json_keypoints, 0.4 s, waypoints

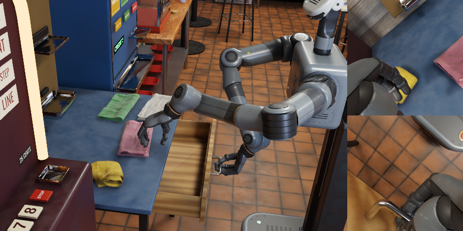R 379 20 666, 96 1 -29, -29 0 -96, 0, tips 16 40 122, 24 49 123, 6 47 122, -13 47 121. L 614 247 902, 1 1 -100, -100 -3 -1, 40, tips 17 -18 124, 26 -75 124, 6 -75 125, -15 -75 121. Base. Camera 400 1498 1705, 10 -87 -48, -99 -14 3
{"right": {"points": [263.9, 19.3, 700.9, 381.5, 20.2, 675.3, 375.6, 20.3, 656.2], "thumb": [15.6, 40.4, 122.2], "index": [23.7, 48.8, 122.8], "middle": [5.6, 47.3, 122.3], "ring": [-12.6, 47.4, 121.2]}, "left": {"points": [613.1, 246.2, 1022.3, 583.8, 246.5, 902.1, 644.0, 248.4, 902.5], "thumb": [16.6, -18.5, 123.9], "index": [26.1, -75.2, 124.2], "middle": [5.6, -75.2, 124.5], "ring": [-15.1, -74.9, 120.9]}, "base": [0.0, 0.0, 0.000]}

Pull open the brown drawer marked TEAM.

{"right": {"points": [245.0, 17.5, 699.1, 362.6, 18.7, 672.9, 356.6, 18.8, 653.8], "thumb": [20.8, 70.2, 107.3], "index": [22.7, 35.2, 115.9], "middle": [5.6, 42.2, 119.3], "ring": [-12.6, 42.6, 119.2]}, "left": {"points": [612.8, 245.6, 1022.6, 583.5, 245.9, 902.4, 643.7, 247.8, 902.8], "thumb": [16.6, -18.1, 123.4], "index": [26.4, -75.2, 124.2], "middle": [5.6, -76.0, 124.0], "ring": [-15.5, -75.0, 120.9]}}
